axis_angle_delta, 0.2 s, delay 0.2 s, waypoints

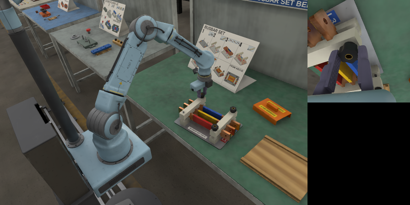R 588 -58 107, 0 0 -100, 100 -9 0, 29. Camera -119 -666 824, 42 65 -63, 78 -62 -12

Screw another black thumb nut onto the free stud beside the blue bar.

position: -0.7 -1.0 -0.1; rotation: 0.00 0.00 -1.00 54.2; gripper: 0.0
